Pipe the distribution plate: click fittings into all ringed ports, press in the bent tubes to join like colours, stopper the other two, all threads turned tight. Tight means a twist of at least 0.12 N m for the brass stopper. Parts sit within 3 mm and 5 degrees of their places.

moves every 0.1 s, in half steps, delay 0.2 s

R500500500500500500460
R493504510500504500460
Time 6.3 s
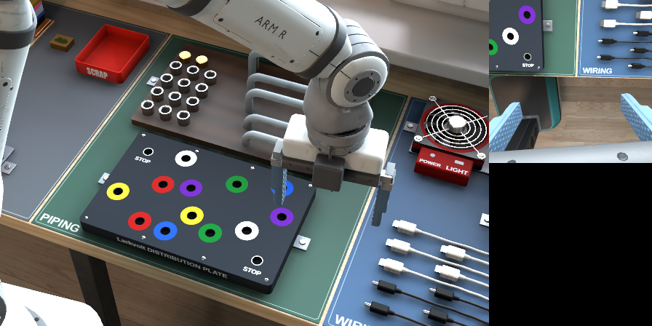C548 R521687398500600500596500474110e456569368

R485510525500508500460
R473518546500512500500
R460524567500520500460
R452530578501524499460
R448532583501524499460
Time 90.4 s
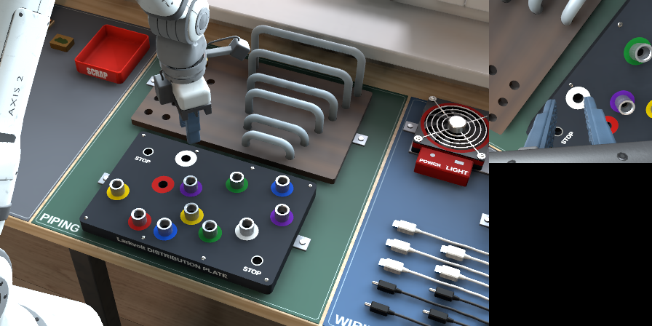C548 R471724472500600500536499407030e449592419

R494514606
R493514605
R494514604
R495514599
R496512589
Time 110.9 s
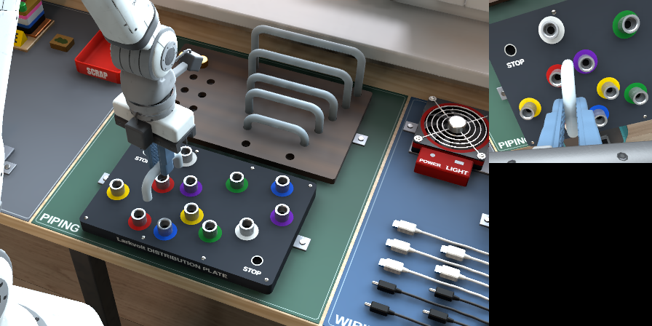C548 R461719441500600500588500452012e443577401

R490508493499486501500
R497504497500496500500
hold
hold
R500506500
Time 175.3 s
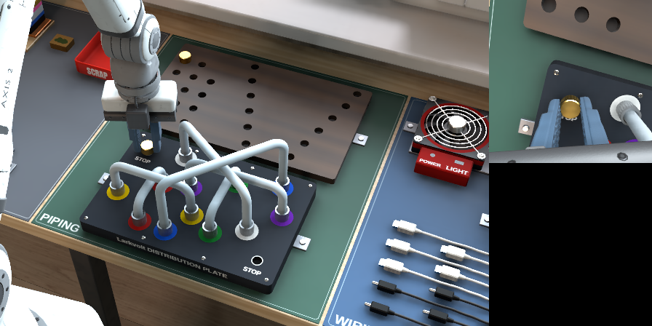C548 R453733466500600500598500478021e441593422

R499498501501610501500
R499498501500610500500
R499498501500608500500
R499498501501608499500
R499498501501610499500
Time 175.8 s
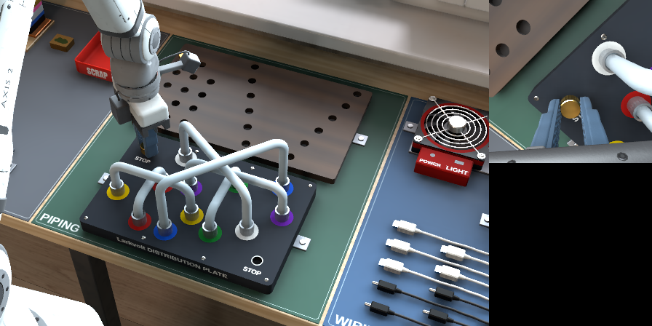C548 R453733466500600499532499405021e442593422

R499498501501610501500
R499496501501610501500
R499496501500610500500
R499496501500608500500
R499496501503608500500
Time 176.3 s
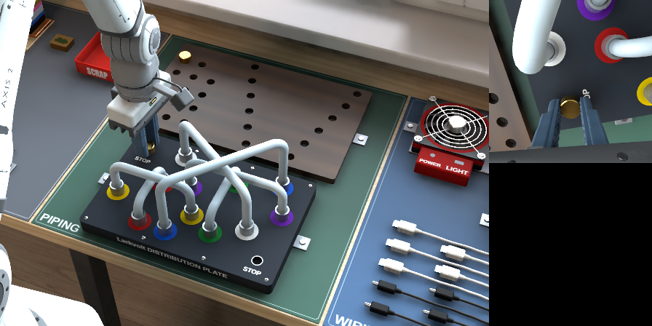C548 R453733466500600499435499424021e442593422

R499496501501600499500
R499496501500560500500
hold
hold
R500500500500500500500
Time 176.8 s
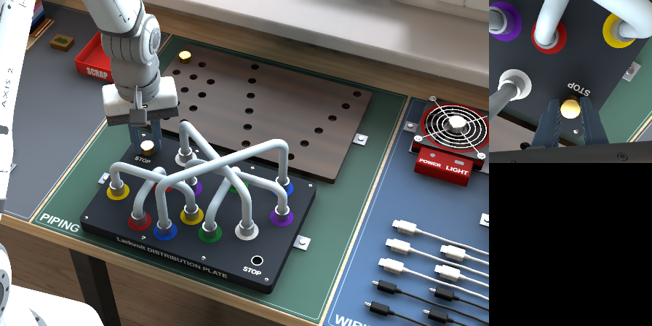C548 R453733466500600499402500480021e442593422

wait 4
R500500500500500500510
R500500500500500500509
hold
hold
R500498500500492500500
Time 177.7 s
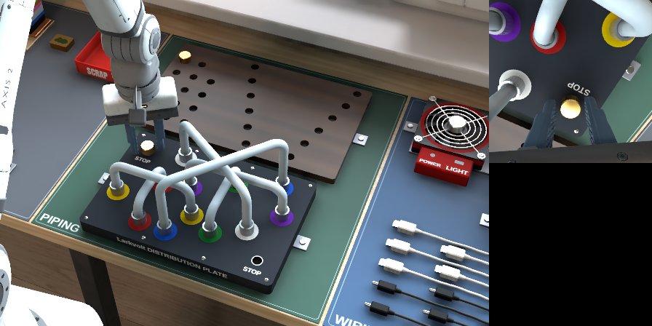C548 R453733466500600499402500480030e442593423

R500498500500478500500
R500498500500454500500
R499500499500424500500
R499500499500402500500
R500500500500394500500
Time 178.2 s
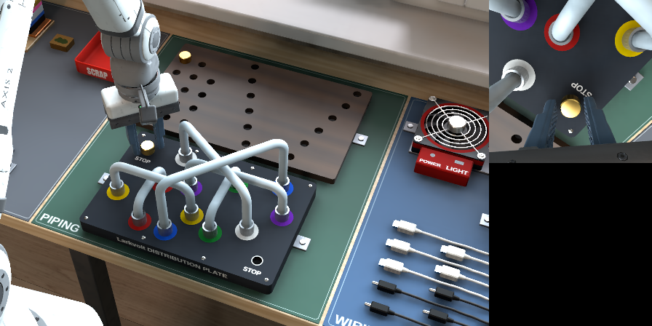C548 R453733466500600499415500448030e441593422

R500498500500394500500
R500500500500394500500
R500500500500394500500
R500500500500394500500
R500498500500394500500
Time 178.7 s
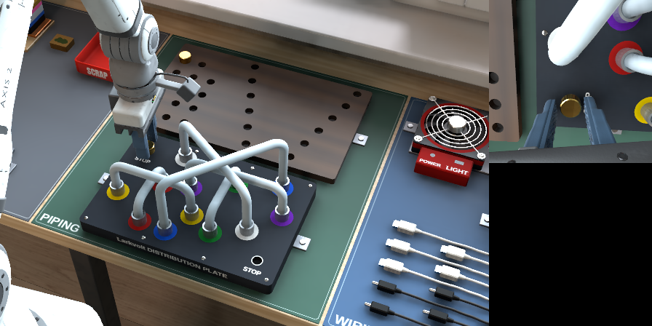C548 R453733466500600500497500400030e441593422

R500498500500394500500
R500500500500394500500
R500500500500394500500
R500500500499394499500
R500500500499394499500
